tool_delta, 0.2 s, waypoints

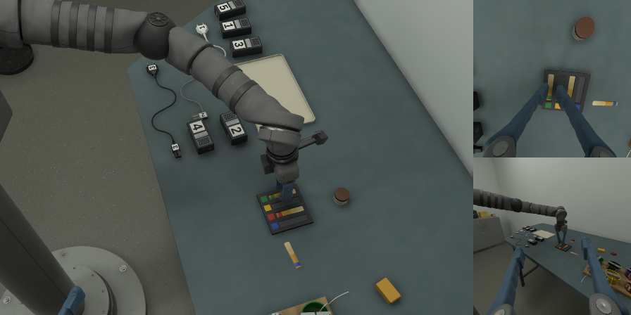R -207 846 253, 52 7 85, 84 -17 -51, 124. L 115 1076 620, 10 99 2, 25 -1 -97, 16. Camera 1113, 0 83 55, 100 0 0

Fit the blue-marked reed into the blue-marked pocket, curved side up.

R500500500 L500514483496509519500
